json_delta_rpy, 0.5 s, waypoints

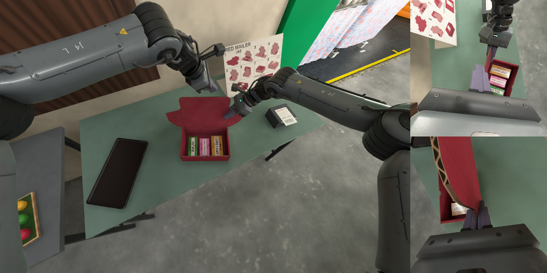R 628 -101 190, -1 62 -79, 100 2 0, 7. L 633 -29 352, 29 -47 -84, -96 -15 -24, 0. Base. Head 0 62. Camera 225 0 733, 47 0 -88, 0 -100 0

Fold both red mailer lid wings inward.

{"right": {"position": {"x": -0.2, "y": -0.1, "z": -0.2}, "rotation": {"roll": -0.1, "pitch": 0.0, "yaw": 0.1}, "grip": 0.00}, "left": {"position": {"x": -6.9, "y": -11.4, "z": -31.3}, "rotation": {"roll": -1.6, "pitch": -0.1, "yaw": -8.2}}, "base": {"forward": 0.0, "left": 0.1, "turn_left": 0.0}}
